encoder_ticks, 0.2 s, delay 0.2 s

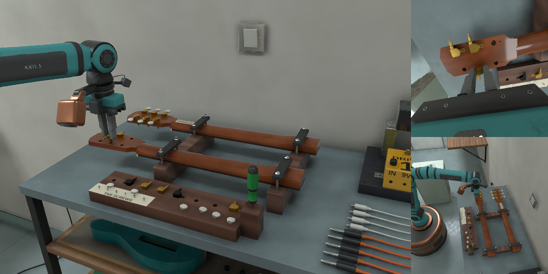R joints 15 9 88 0 84 168, 726 -180 114, -1 1 -100, -5 -100 -1, 18. Base. Camera -72 -845 555, 83 37 -42, 39 -92 -4
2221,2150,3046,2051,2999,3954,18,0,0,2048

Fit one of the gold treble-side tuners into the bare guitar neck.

2221,2151,3063,2050,2980,3953,0,0,0,2048
